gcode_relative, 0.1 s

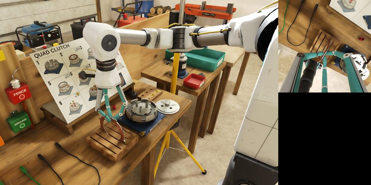R 460 12 120, 0 0 -100, -5 -100 0, 8, tips 0 -10 199, 9 5 199, -10 6 199. Base. Camera 59 414 591, 48 -69 -54, -82 -57 0

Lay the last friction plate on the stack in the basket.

G91 G1 X-0.3 Y-0.7 Z0.1 A0.0 B0.0 C0.0 S2.9
M100 (thumb) 0.0 -3.4 0.3
M100 (index) 1.0 -0.1 0.2
M100 (middle) 2.0 -1.2 0.2
